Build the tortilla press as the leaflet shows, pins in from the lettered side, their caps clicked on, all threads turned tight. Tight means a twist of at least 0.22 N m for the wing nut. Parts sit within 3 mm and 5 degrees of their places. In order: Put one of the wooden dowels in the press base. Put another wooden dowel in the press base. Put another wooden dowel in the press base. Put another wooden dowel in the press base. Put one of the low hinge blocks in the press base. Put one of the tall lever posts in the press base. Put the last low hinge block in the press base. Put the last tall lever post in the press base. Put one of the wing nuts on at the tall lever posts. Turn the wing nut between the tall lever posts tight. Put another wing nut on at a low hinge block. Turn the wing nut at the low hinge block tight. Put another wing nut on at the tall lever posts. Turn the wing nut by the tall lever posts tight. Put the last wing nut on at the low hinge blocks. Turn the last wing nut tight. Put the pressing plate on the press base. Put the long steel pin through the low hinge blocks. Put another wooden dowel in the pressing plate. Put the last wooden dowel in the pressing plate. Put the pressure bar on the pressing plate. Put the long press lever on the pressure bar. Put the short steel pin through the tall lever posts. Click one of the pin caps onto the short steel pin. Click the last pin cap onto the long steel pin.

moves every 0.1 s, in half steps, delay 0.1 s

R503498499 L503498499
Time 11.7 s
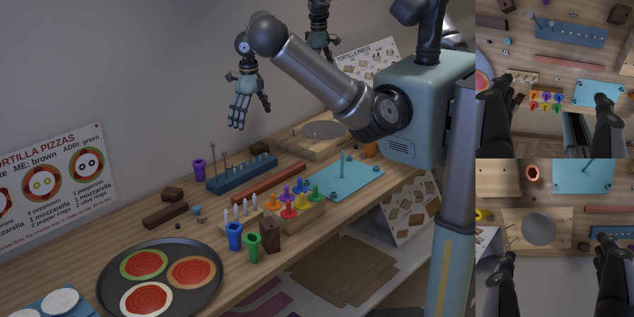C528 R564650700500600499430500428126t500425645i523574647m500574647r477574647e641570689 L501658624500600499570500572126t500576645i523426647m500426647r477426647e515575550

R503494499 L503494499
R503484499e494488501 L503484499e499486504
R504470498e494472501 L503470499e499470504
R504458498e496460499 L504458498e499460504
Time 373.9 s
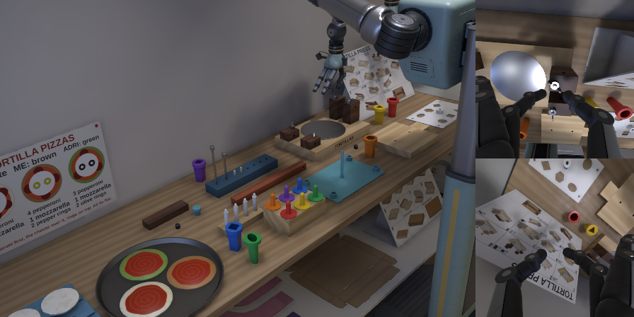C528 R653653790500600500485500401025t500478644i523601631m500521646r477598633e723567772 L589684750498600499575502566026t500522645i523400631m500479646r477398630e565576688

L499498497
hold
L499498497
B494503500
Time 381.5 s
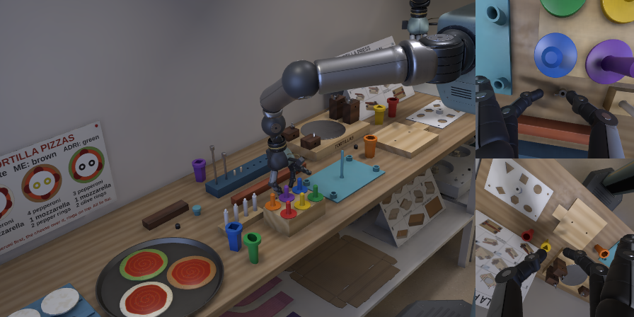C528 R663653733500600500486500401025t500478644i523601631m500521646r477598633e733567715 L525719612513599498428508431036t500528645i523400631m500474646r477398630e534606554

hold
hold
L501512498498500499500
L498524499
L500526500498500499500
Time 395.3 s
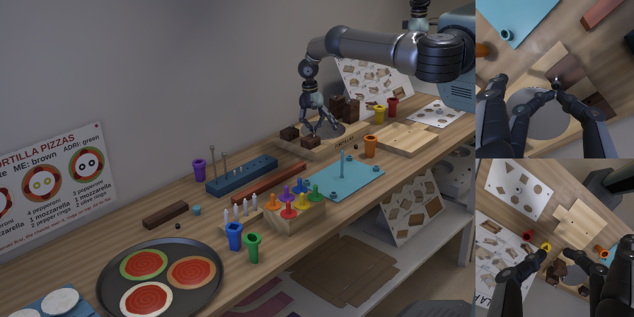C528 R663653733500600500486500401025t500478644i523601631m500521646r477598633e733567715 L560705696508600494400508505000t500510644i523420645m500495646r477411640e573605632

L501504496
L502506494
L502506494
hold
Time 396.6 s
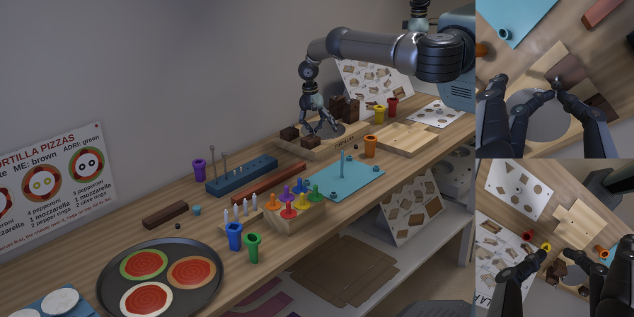C528 R663653734500600500486500401025t500478644i523601631m500521646r477598633e733567715 L560707696508600494400508505004t500513644i523420645m500491646r477411640e573607633

Lt500513500i500487492m500488500r500491493
Lt500513500i500483489m500487500
Lt500510500i500487491m500489500r500494496
Lt500505500i500490492
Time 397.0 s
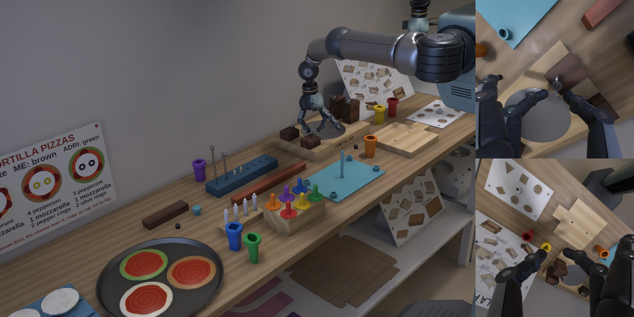C528 R663653733500600500486500401025t500478644i523601631m500521646r477598633e733567715 L560707696508600494400508505031t500526645i523403634m500477646r477405636e573607633

Lt500501500i500494495r500496497
Li500496496r500494495
L501498491i500497498r500494495
L506498477503500502500
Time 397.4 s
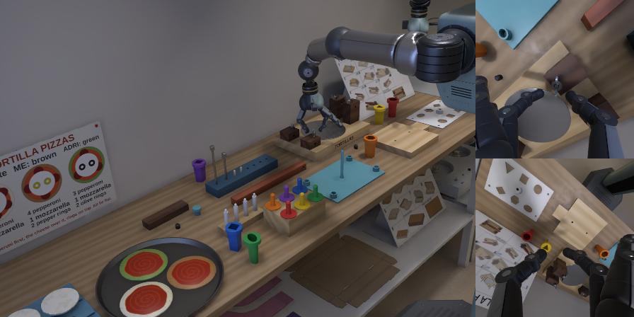C528 R663653734500600500486500401025t500478644i523601631m500521646r477598633e733567715 L560707696508600494400508505034t500527645i523398630m500475646r477400631e573607632

L511498469507500507500
L515496488509500508500
L520496513507500507500
L531498519505500503500
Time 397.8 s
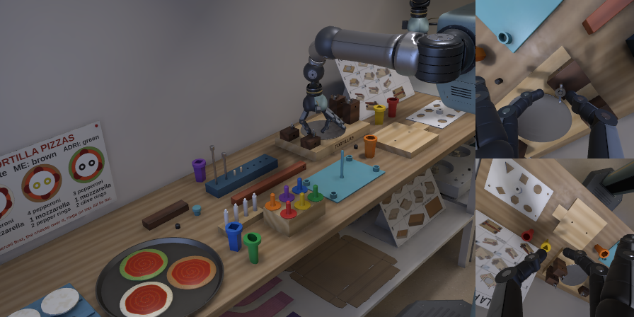C528 R662652733500600500486500401025t500478644i523601631m500521646r477598633e733567715 L563707695502600499400502506034t500527645i523397629m500475646r477398630e566604627

L537498510e513496513
L538498494t500499500
L535498477t500497500
L520500463t500496500
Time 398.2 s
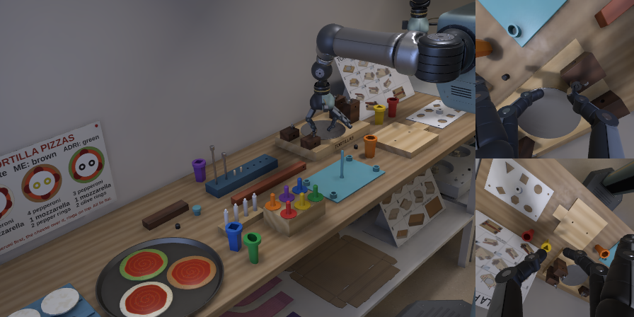C528 R663653734500600500486500401025t500478644i523601631m500521646r477598633e733567715 L570707695502600500400502506038t500530645i523397629m500475646r477398630e565602627

L506500456
L489500459t500496499
L475500466
L465500481
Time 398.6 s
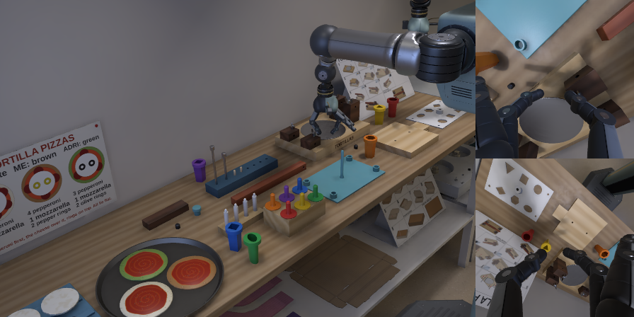C528 R663653733500600500486500401025t500478644i523601631m500521646r477598633e733567715 L569707688502600500400502506031t500523644i523397629m500475646r477398630e559601621

L461500498t500502501
L465500513
L473500525t500505501
L489498534t500506501
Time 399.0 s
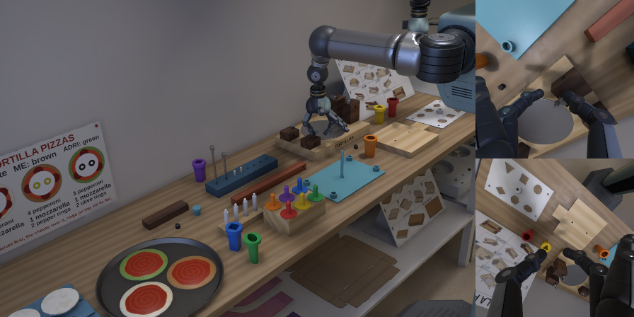C528 R663653733500600500486500401025t500478644i523601631m500521646r477598633e733567716 L562707691502600500400502505031t500523644i523397629m500475646r477398630e561602623

L508500534t500506501
L523500527t500505501
L533500515
L537498499
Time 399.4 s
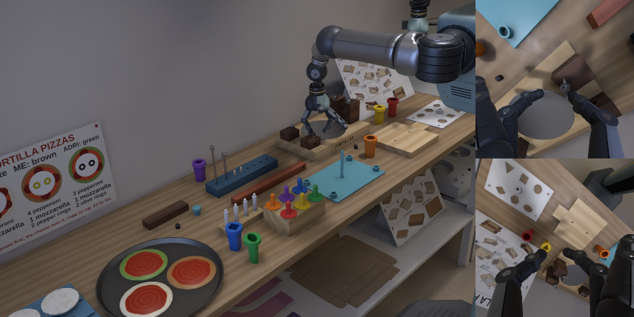C528 R663653734500600500486500401025t500478644i523601631m500521646r477598633e733567715 L566707696502600500400502505039t500531646i523397629m500475646r477398630e567604628

L537498481t500497500
L527498467
L513500456t500493499
L492502451t500493499
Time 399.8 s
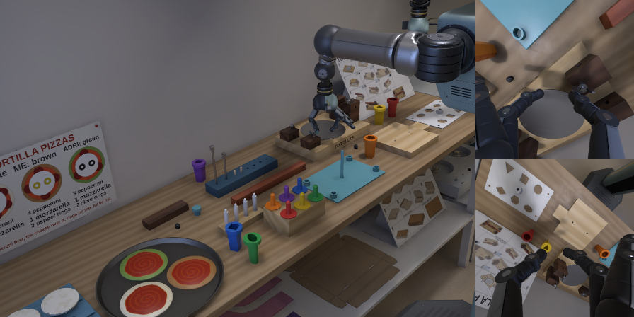C528 R663653734500600500486500401025t500478644i523601631m500521646r477598633e733567715 L571707692502600500400502507037t500529646i523397629m500475646r477398630e562603624

L478500461
L466500475
L461500490t500501500
L463500509
